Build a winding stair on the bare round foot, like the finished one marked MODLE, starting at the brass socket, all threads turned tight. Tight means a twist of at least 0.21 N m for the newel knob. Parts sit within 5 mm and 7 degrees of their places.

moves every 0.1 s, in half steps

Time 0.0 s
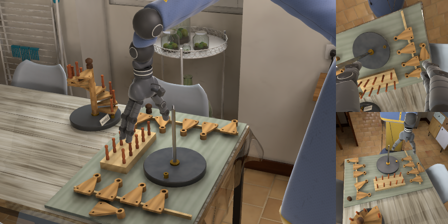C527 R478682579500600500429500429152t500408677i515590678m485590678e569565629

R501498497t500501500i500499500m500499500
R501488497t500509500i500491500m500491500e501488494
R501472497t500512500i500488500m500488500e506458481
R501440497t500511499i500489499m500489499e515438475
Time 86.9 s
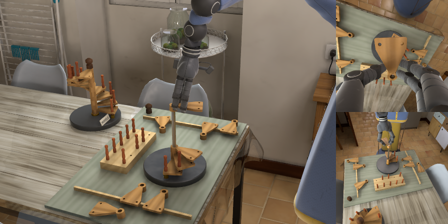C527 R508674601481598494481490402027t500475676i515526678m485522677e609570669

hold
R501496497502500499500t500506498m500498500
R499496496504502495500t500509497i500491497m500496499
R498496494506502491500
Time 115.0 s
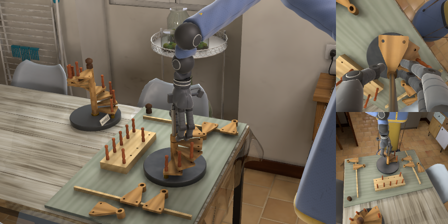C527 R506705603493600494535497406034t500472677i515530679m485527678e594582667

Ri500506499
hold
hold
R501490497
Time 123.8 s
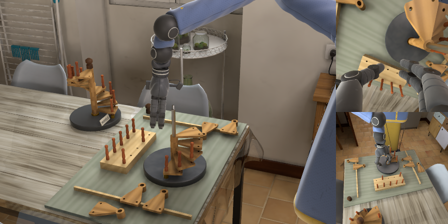C527 R482703623491599495494494400038t500469677i515530679m485529678e591585666

R381524443508552490500
R389524433505552489500
R400524428505548489500e373530400
R420522429504536492500e397506403
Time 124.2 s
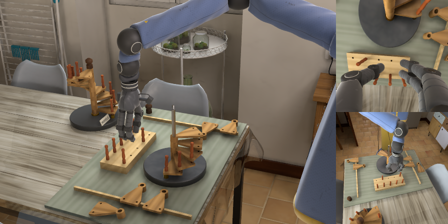C527 R462708613498600499462498407038t500469677i515530679m485529678e562590647

R441516439502522496500e425500423
R464512454502510499500
R481510472501504502500
R490510482
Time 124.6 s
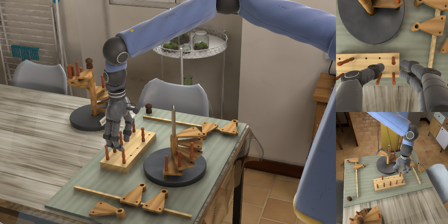C527 R453712603500600500453500412038t500469677i515530679m485529678e551591636

R497506492
hold
hold
hold
hold
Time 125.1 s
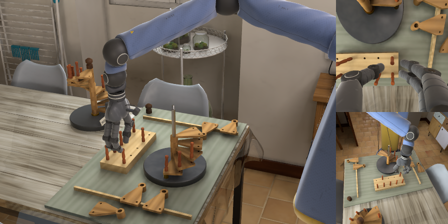C527 R452713602500600500453500412038t500469677i515530679m485529678e550592636

hold
R498512497t500505500i500494499m500496500
R496526498
R497532499t500505500i500494500m500496500
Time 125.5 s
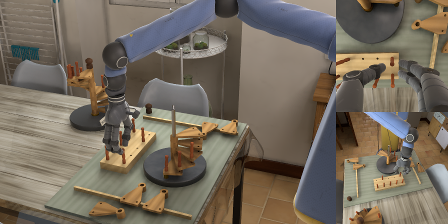C527 R452717603500600500453500412030t500473677i515525678m485526678e550594635

R499526498t500505500i500495500m500496500
R501516497t500505500i500495500m500496500
Rm500496500
Ri500499500m500499500
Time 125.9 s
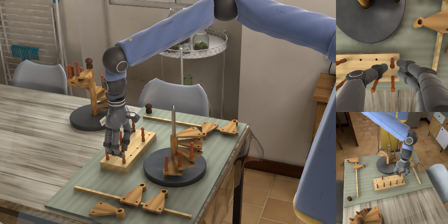C527 R452720603500600500453500412021t500478677i515521678m485523678e549596635

Rt500505498i500496499m500496499
R501498497t500504500i500496500m500496500
Rt500504500i500496500
Rt500503501i500496501m500497501
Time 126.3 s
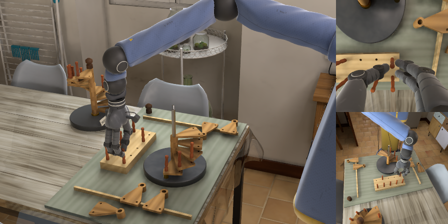C527 R452720603500600500453500412013t500483676i515517678m485519678e549596636

Rt500504500i500496500m500496500
Rt500504500i500495500m500495500
Rt500505500i500495500m500495500
Rt500499500i500499500m500495500
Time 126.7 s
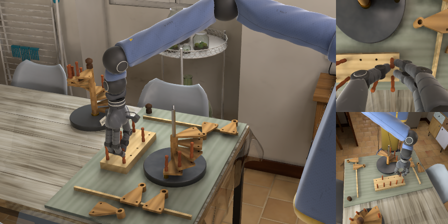C527 R452720603500600500453500412005t500486677i515514679m485513678e549596636

Ri500500499m500495500
Rm500495500
Rt500501500i500498500m500498500
Rt500504499i500496499m500499499
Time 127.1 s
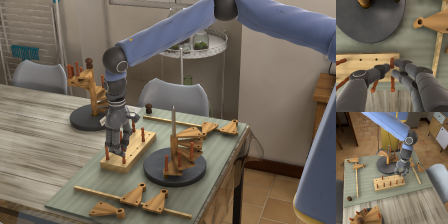C527 R452720603500600500453500412005t500484677i515514678m485509678e549596636

Rt500505499i500495499
R501494497t500505498m500499499
R501484497
R501470497t500503499i500495498
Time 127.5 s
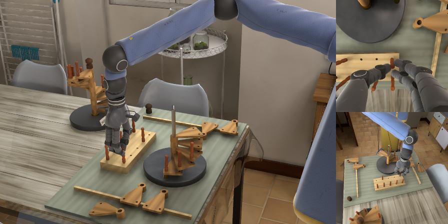C527 R452718603500600500453500412002t500487676i515513679m485508677e549596636

R502454496e501474494
R506444491
R520432472e509454496
R536426453e516428491
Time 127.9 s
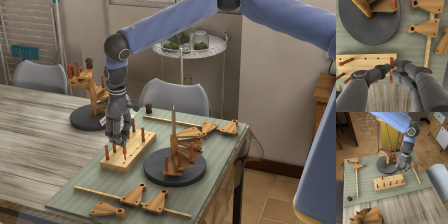C527 R454706599499600500453500412002t500486676i515513678m485508677e551588636

R559418440e526422499
R581416435499504498500e539434514
R598422445499520498500e551428521
R610428459499536498500e560430527
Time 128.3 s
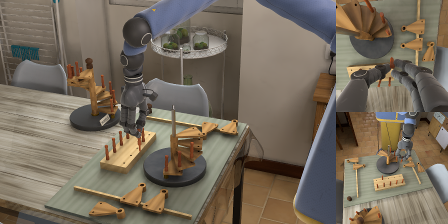C527 R471690588499600501445500417002t500486676i515513678m485508677e560571638

R619434476499548498500e571450543
R625444492498556497500e581468554
R628456509498560497500e590456550
R631468521498562497500e598458551
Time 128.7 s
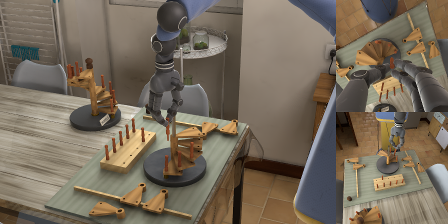C527 R498679587499600501417499445002t500486676i515513678m485508677e578560647

R625486533499560498500
R613506541499554498500
R585524536499540496500
R557536526499524496500
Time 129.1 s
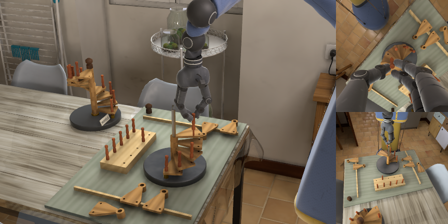C527 R519681594499600500403499475002t500486676i515513678m485508677e596560659

R529538514501512497500e516524520
R513530505499506498500
R506520498
R504512499
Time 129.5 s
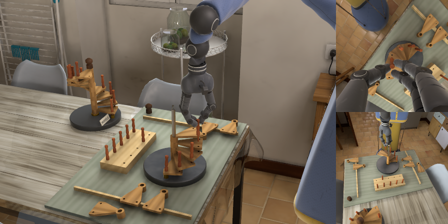C527 R521688596500600500402500479002t500486676i515513678m485508677e598564662

R503504498502500499500
hold
hold
hold
hold
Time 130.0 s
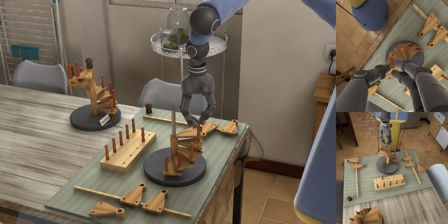C527 R522688596500600500402500479002t500486676i515513678m485508677e598564662

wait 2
R499500496
R500502493501500502500
R500506490
R502506489501500502500
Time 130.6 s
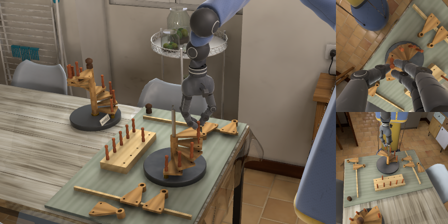C527 R522689595500600501402500479002t500486676i515513678m485508677e597565662

R500508490504500502500
R500508493
R500508493
R501508494
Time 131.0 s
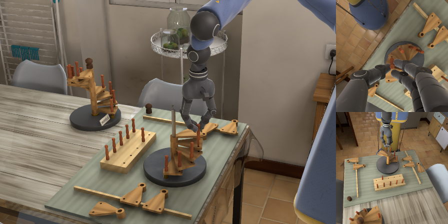C527 R522691594499600502402499479002t500486676i515513678m485508677e595566661

R502510496
R501510497
R499510498
R499508498
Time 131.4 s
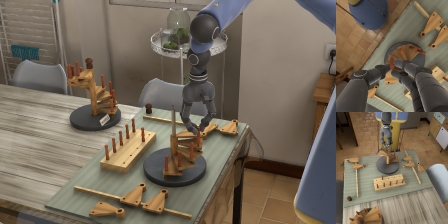C527 R522694594499600502402499479002t500486676i515513678m485508677e594568662

R502508499
R502508499
R502510499
R502510499
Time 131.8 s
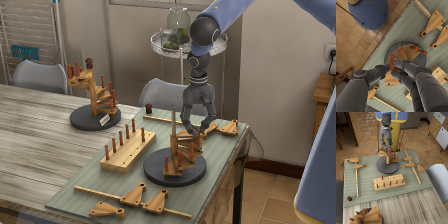C527 R522696594499600502402499479002t500486676i515513678m485508677e594569662

R502510499498500501500e505508507
R501508502495500503500
R502504503492500503500
R502502503
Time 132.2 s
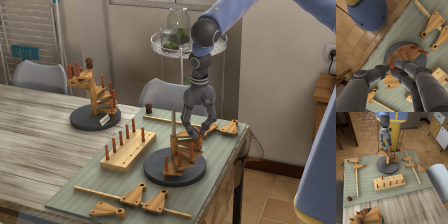C527 R522698595497600498402497479002t500486676i515513678m485508677e596571665

hold
R501498497
hold
Ri500494498
hold
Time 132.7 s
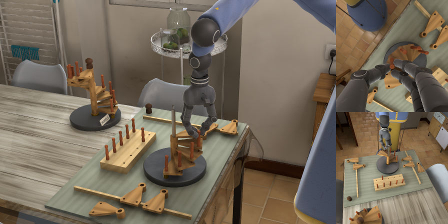C527 R522698595497600498402497479002t500486676i515513678m485508677e597572665

Rt500502499i500495498
R501498497500504500500t500501500i500499500
R501498497500508500500t500499500i500501500m500501500
R501498497500510500500t500498500i500503500m500503500
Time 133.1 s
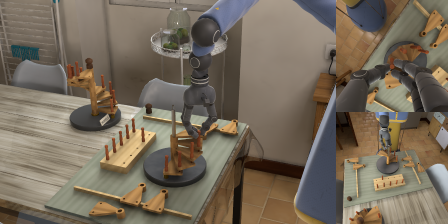C527 R522698595497600498402497482003t500486677i515514679m485508677e597572665

R501496497500508500500t500496500i500504500m500504500
R501484497500506500500t500496500i500504500m500505500
R501472497t500489500i500511500m500514501
R501460497t500482500i500518500m500522501
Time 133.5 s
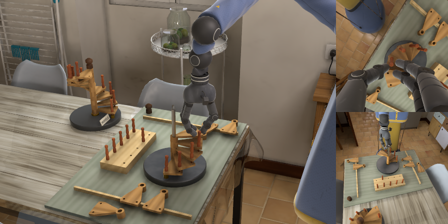C527 R522696595497600498401497487015t500480677i515519679m485515677e598571665

R503458501t500482500i500517500m500521501
R509472513e528484505
R518490534m500507500
R532510558
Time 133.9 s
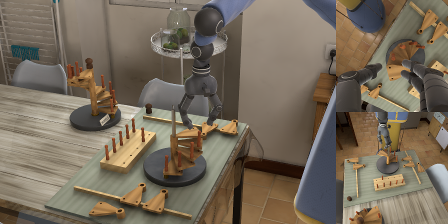C527 R523690598497600498401497487050t500463677i515535679m485535678e604568666

R544524581e577526542
R551536596500502500500e584532542
R552540600503506501500e590538543
R555546601504518499500e588544539
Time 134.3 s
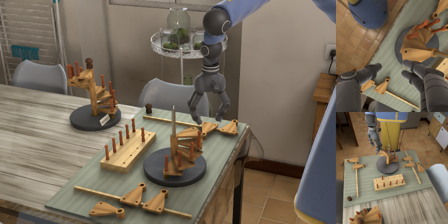C527 R534698618497600498401497488052t500462677i515536679m485536678e622574675

R552546600506530501500e586542533
R552546600506540501500e582542528
R553546602507544500500e581542527
R553548602507546500500e572542521
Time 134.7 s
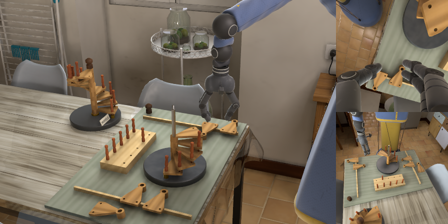C527 R546708640497600501401496514052t500462677i515536679m485536678e639582681

R555552601510546500500e567540517
R552552597510546500500e561542514
R550550594507544500500e557544512
R543546584506534498500e546538510
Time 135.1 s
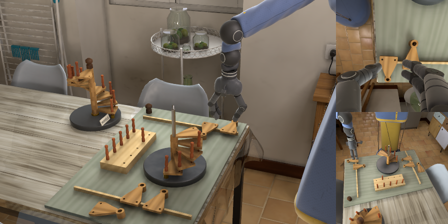C527 R556718658498600506409496542052t500462677i515536679m485536678e653590683

R535542568506522498500e533528506
R523532545504512499500
R515524526503506501500
R508514512
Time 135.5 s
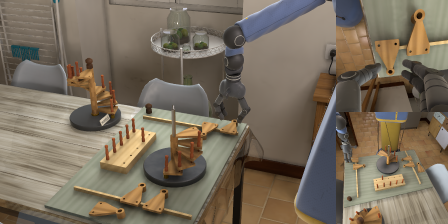C527 R563727672500600509417495555052t500462677i515536679m485536678e658595684

R503506505
R500500500
hold
hold
hold
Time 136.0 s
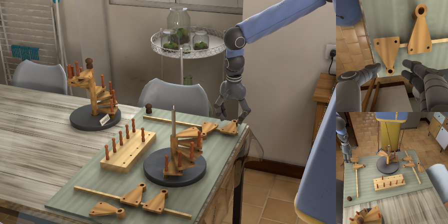C527 R563729673500600509417495555052t500462677i515536679m485536678e658596684

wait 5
R499496496
hold
hold
hold
R503504493501500497500
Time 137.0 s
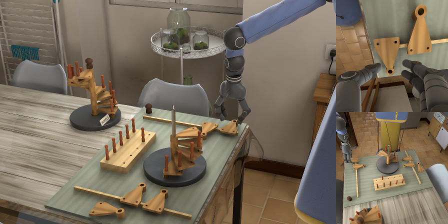C527 R563729673500600509417495555052t500462677i515536679m485536678e658596684

R505512489502500496500
R503518491
R503520493
R502518496
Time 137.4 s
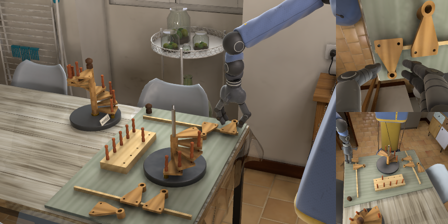C527 R564733672502599510417496555052t500462677i515536679m485536678e656598685

R501512497e499520503
R499504498e502520503
R501500497e501514502
R501498497e500504500
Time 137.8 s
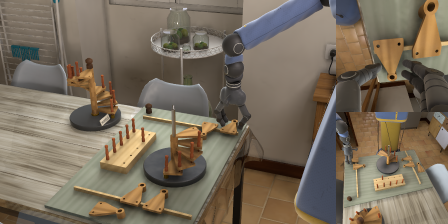C527 R564735672502599510417496555052t500462677i515536679m485536678e656600685

Re500504500
hold
hold
Rt500505500i500495500m500496500
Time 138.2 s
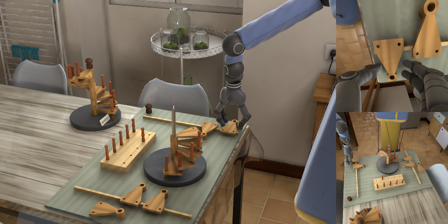C527 R564735672502599510417496555052t500462677i515536679m485536678e656600685

Rt500512500i500487500m500488500
Rt500512500i500487500m500488500
Rt500513500i500487499m500488500
Rt500506500i500499499m500488500
